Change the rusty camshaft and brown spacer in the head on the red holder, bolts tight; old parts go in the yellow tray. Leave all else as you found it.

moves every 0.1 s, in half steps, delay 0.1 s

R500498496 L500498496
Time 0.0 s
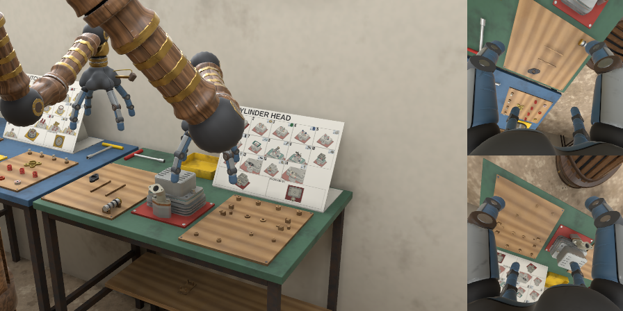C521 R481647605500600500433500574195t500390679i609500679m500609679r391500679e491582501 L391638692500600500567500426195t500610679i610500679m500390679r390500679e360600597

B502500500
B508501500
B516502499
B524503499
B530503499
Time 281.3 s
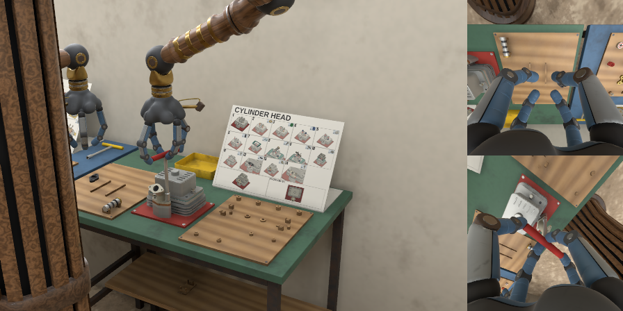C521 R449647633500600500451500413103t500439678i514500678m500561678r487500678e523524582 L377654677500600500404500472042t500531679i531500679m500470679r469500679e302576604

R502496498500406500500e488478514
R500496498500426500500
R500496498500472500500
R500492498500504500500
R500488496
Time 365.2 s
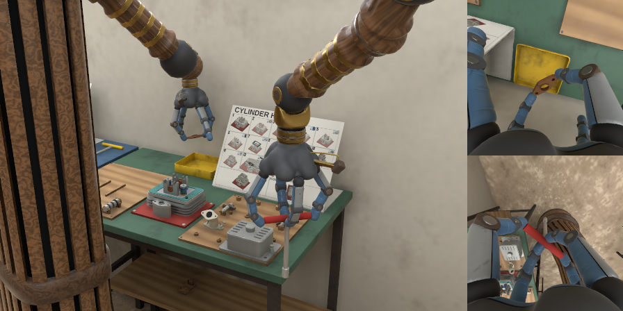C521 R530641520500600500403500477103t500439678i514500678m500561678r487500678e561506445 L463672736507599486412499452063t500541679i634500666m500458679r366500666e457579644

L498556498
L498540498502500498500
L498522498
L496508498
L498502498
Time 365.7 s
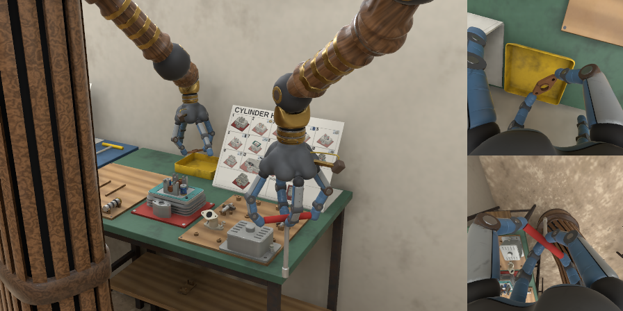C521 R530641520500600500403500477103t500439678i514500678m500561678r487500678e561506445 L463683735507599487413500451063t500541679i634500666m500458679r366500666e454581645

hold
hold
L496502500
L498518502
L502536504
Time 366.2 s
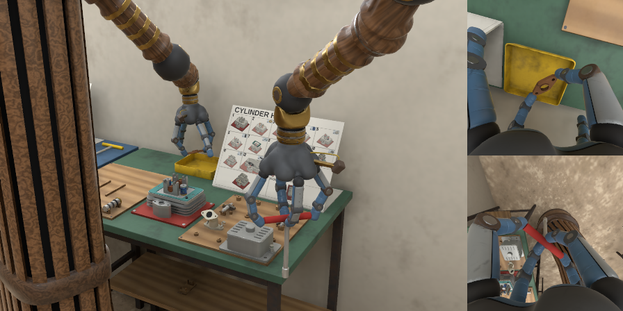C521 R530641520500600500403500477103t500439678i514500678m500561678r487500678e561506445 L464684735507599487413500451063t500541679i634500666m500458679r366500666e453581646

L500544504
L498544500e484494526
L498536498e488494520
L500522500
L498510498
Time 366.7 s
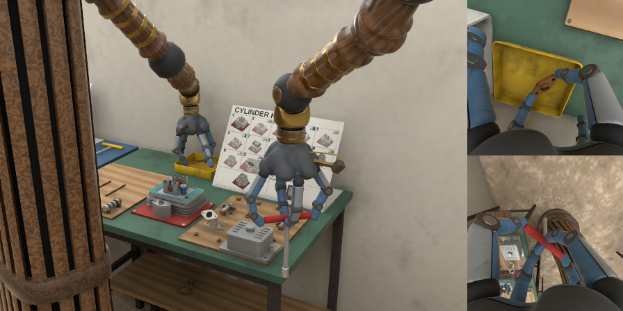C521 R530641520500600500403500477103t500439678i514500678m500561678r487500678e561506445 L464695736507599487413500451063t500541679i634500666m500458679r366500666e449580652

hold
hold
hold
L496500500t500498500
Lt500499500m500501500
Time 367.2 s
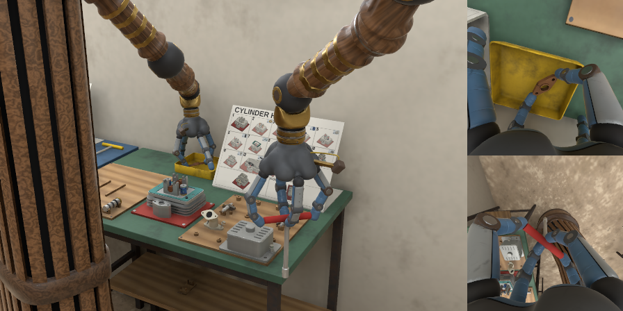C521 R530641520500600500403500477103t500439678i514500678m500561678r487500678e561506445 L464696736507599487413500451063t500541679i634500666m500458679r366500666e449581651

Lt500501500m500499500
Lm500498500
Lt500502500m500498500
Lt500503500m500497500
Lt500505500i502500499m500497500r498500499
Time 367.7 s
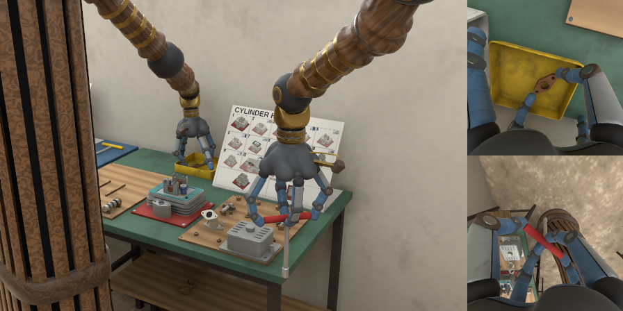C521 R530641520500600500403500477103t500439678i514500678m500561678r487500678e561506445 L464696736507599487413500451068t500543679i634500666m500455679r366500666e449581652

Li507500495r493500495
Li508500494r492500494
Li508500494r492500494
L498496500r494500496
L498484500i503500498r496500497
